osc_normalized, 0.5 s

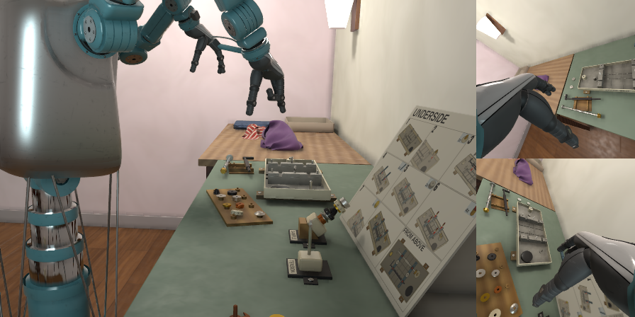R 345 -450 252, 0 0 -100, 100 0 0, 72, tips 15 -12 123, 15 105 124, 6 44 75. L 464 -91 347, 0 0 -100, -100 0 0, 96, tips 15 12 123, 21 -106 124, 4 -106 125. Base. Camera -416 -1132 332, 69 70 -19, 72 -70 2

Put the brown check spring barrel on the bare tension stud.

[-0.124, 0.068, -0.208, 0.000, 0.000, 0.145, 0.01, 0.000, 0.092, 0.009, 0.001, -0.127, -0.039, 0.000, 0.000, 0.000, 0.000, 0.000, 0.000, 0.000, 0.000, 0.000, -1.00, 0.000, 0.000, 0.000, 0.000, 0.000, 0.000, 0.000, 0.000, 0.000, 0.000, 0.000, 0.000]
